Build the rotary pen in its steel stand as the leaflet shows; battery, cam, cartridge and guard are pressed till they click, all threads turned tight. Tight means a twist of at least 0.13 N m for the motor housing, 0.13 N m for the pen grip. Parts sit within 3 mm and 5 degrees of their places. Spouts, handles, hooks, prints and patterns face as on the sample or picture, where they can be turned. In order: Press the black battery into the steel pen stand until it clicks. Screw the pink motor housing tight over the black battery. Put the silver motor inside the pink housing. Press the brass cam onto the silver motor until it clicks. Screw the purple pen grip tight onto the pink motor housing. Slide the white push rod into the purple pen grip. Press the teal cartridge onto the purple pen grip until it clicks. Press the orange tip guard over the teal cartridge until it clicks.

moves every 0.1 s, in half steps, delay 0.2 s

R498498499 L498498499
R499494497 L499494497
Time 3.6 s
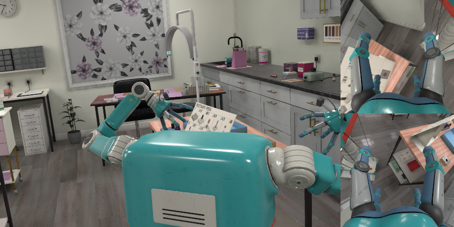C513 R620605561437563546573528562126t500427623i572500623m500572623r428500623e657632498 L506600625572565476480486403126t500573623i573500623m500427623r427500623e418614620

R499484497e500486496 L499484497e502490501
R501472498e500472493 L499472497e503478499
R499462497e498460492 L498460499e502466497
R498452499e500452493 L498454499e501458498
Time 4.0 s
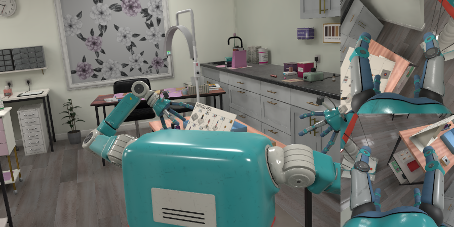C513 R620602561437563546573528562126t500427623i572500623m500572623r428500623e657629497 L506597625572565476480486403126t500573623i573500623m500427623r427500623e419611620

R498444499e502444497 L501444498e504452500
R498442499e502444497 L501442498e506452501
R501446498e502448497 L499446497e503452499
R501454498e500456496 L498456499e499458497
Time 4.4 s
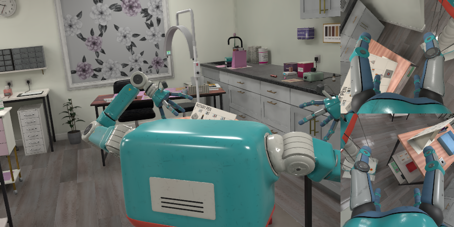C513 R620593561437563546573528562126t500427623i572500623m500572623r428500623e657620497 L506587625572565476480486403126t500573623i573500623m500427623r427500623e419604620

R498458499e499460497 L498458499e501462498
R498460499e498460496 L500458500e501464498
R498454499e500456496 L500454500e501458498
R499458497e500458496 L499456497e499460497
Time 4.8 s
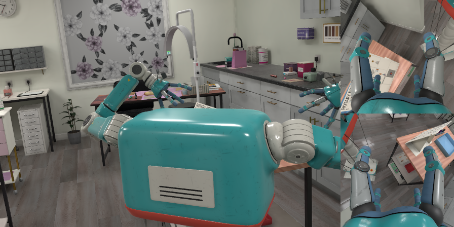C513 R620582561437563546573528562126t500427623i572500623m500572623r428500623e658607496 L506577625572565476480486403126t500573623i573500623m500427623r427500623e420592620

R501460498e499462495 L499460497e499464497
R500458496e499458495 L500458496e499462497
R499454495e500454496 L499454495e499458497
R499456495e500456496 L499454495e501458498
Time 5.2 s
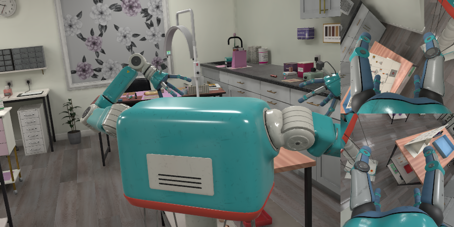C513 R620573562437563546573528562126t500427623i572500623m500572623r428500623e657598495 L506568625572565475480486403126t500573623i573500623m500427623r427500623e420584620

R500454493e500456496 L498452492e501458498
R500454491e501454494 L498452492e501458498
R499460490e500458491 L498458492e499464497
R499512490e494512494 L499510490e494510494
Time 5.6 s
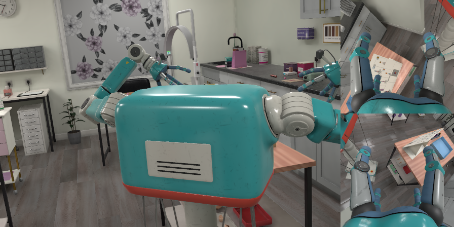C513 R620565562437563545573528563126t500427623i572500623m500572623r428500623e657591495 L506560626572565475480486403126t500573623i573500623m500427623r427500623e420576620

R498518487500500500500e498526503 L499512486e502520501
Re499524506
hold
R504500493502500501500e502504501 Le500504500
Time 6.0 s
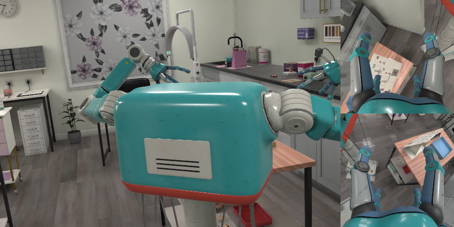C513 R619565562437563545573528563126t500427623i572500623m500572623r428500623e657590495 L506561625572565475480486403126t500573623i573500623m500427623r427500623e420576620

R502500492e498508508 Le498506499
Re493512517
R502494497500500500500e493510521
Re494510515
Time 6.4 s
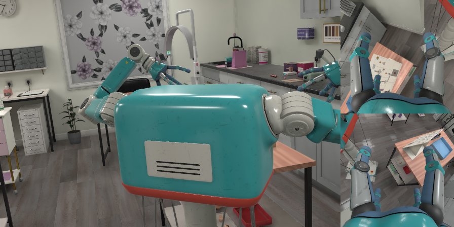C513 R620565561436562546573528563126t500427623i572500623m500572623r428500623e657592496 L507561624572565476480486403126t500573623i573500623m500427623r427500623e420576620

hold
hold
hold
hold
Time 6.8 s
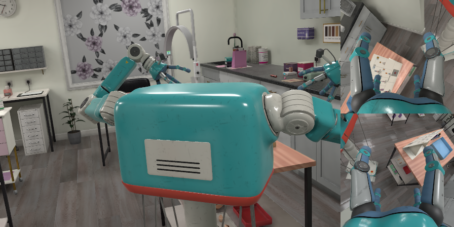C513 R620566561436562545573528563126t500427623i572500623m500572623r428500623e656593498 L506561625572565476480486403126t500573623i573500623m500427623r427500623e420576619

hold
R500498504
R499500511497498501500
R494500519496496502500
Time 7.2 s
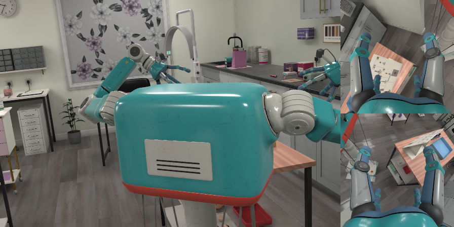C513 R620566562437563545573528563126t500427623i572500623m500572623r428500623e656593499 L506561625572565476480486403126t500573623i573500623m500427623r427500623e420576619

R492502530494496503500
R491504541492494502500
R487506548489494503500e499484538
R483510555489492503500e498482540
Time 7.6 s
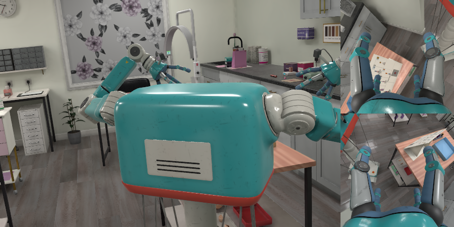C513 R619567568434563540570533564126t500427623i572500623m500572623r428500623e656591505 L506561625572565476480486403126t500573623i573500623m500427623r427500623e420576619

R480514560487492499500e496478548
R477518565485494498500e494474552
R475522568482494495500e492468555
R474526570482496492500e489462560
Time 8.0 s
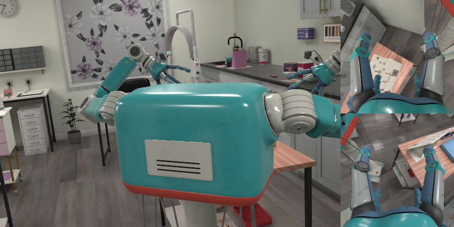C513 R615570581432567529566540564126t500427623i572500623m500572623r428500623e655586515 L506561625572565476480486403126t500573623i573500623m500427623r427500623e420576619

R474530570481496489500e486462557
R475534568481498485500e483456557
R479538564481500480500e483448555
R486538561481502477500e478448554
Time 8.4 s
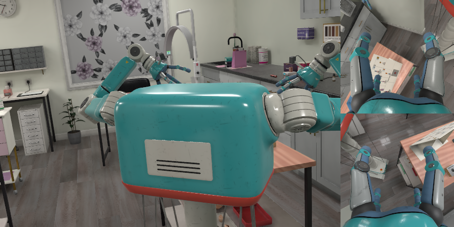C513 R609578596436575516567543560126t500427623i572500623m500572623r428500623e652577528 L506561625572565476480486403126t500573623i573500623m500427623r427500623e420576619

R495538557483504474500e476448551
R503536550485506470500e476448542
R514530545486508469500e474442541
R524524539488508468500e476446534
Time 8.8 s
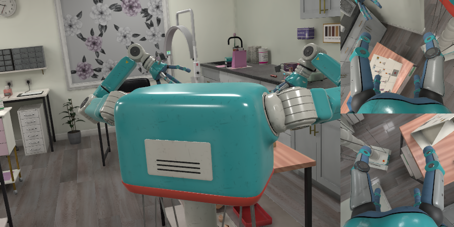C513 R608587608452588506576538553126t500427623i572500623m500572623r428500623e647566538 L506561625572565476480486403126t500573623i573500623m500427623r427500623e420576619

R533518535491510467500e474450529
R539510529493510468500e475450523
R542502524495510469500e476454521
R542494519495510472500e478458515
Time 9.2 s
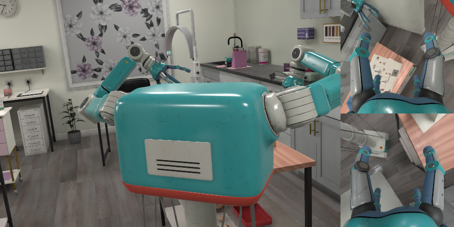C513 R614591615471596502586525546126t500427623i572500623m500572623r428500623e643557544 L506561625572565476480486403126t500573623i573500623m500427623r427500623e420576619

R542490515499508474500e481462512
R538490510499508478500e484468507
R532486509499508481500
R524486507501506487500
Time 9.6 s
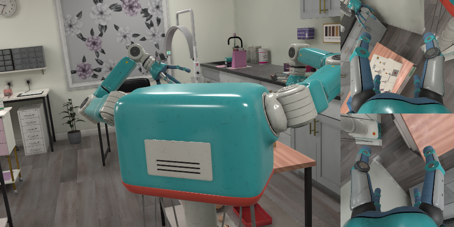C513 R625591620493600500592507538126t500427623i572500623m500572623r428500623e637546548 L506561625572565476480486403126t500573623i573500623m500427623r427500623e420576619

R515492502500502491500
R505494499
hold
hold
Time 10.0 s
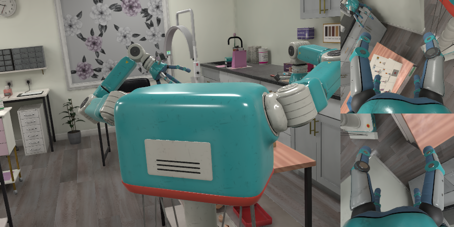C513 R629589621500600500593500536126t500427623i572500623m500572623r428500623e636544549 L506561625572565476480486403126t500573623i573500623m500427623r427500623e420576619

hold
hold
R499496497
R498494496
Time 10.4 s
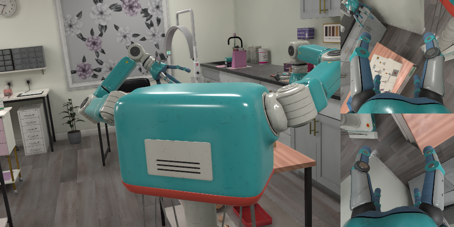C513 R629589621500600500593500536126t500427623i572500623m500572623r428500623e636544549 L506561625572565476480486403126t500573623i573500623m500427623r427500623e420576619

hold
hold
hold
hold
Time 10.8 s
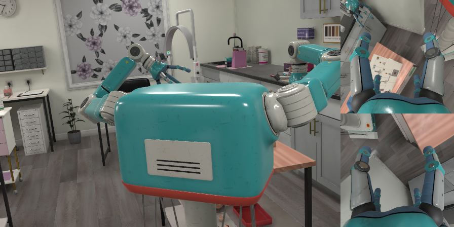C513 R629589621500600500593500536126t500427623i572500623m500572623r428500623e636544549 L506561625572565476480486403126t500573623i573500623m500427623r427500623e420576619

B500500504
B500500510
B501500518
B501500525
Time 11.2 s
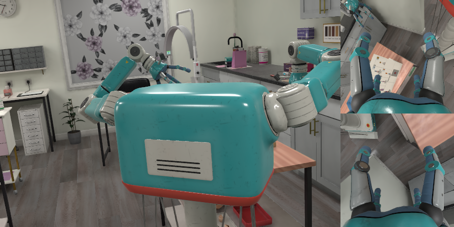C513 R628589622500600500593500537126t500427623i572500623m500572623r428500623e636544550 L506561625572565476481486403126t500573623i573500623m500427623r427500623e419576619

B501501531
R498498499 B502502537
R497498501 L498498499 B502504542
L497498501 B502505546
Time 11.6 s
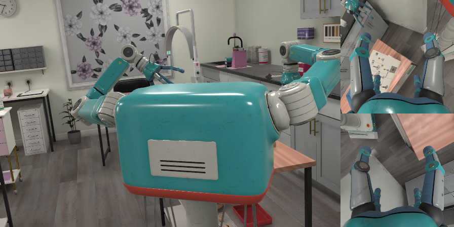C513 R621589629500600500590500544126t500427623i572500623m500572623r428500623e634544557 L498561623574565481488486402126t500573623i573500623m500427623r427500623e414576613

B502507551
B503508555
B503511558
R498498503 B502513559
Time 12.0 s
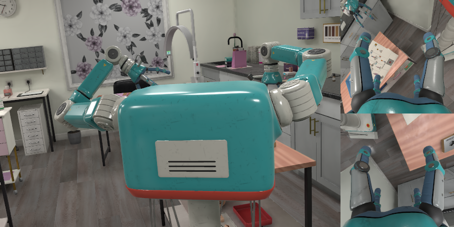C513 R601589647500600500581500559126t500427623i572500623m500572623r428500623e626544580 L481561619576565495505486401126t500573623i573500623m500427623r427500623e399576592

R499498502 B501515562
B501517567
L498498499 B501520570
B501523571
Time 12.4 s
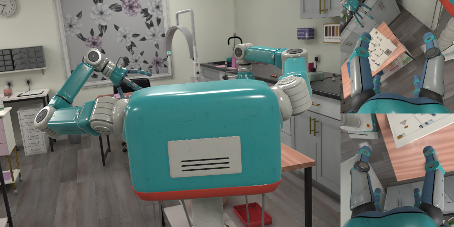C513 R574589663500600500567500574126t500427623i572500623m500572623r428500623e612544603 L463561611575565511526486404126t500573623i573500623m500427623r427500623e388576568

B501526572
B501529568
R500498500 B501533563
R500498500 L500498500 B501536564
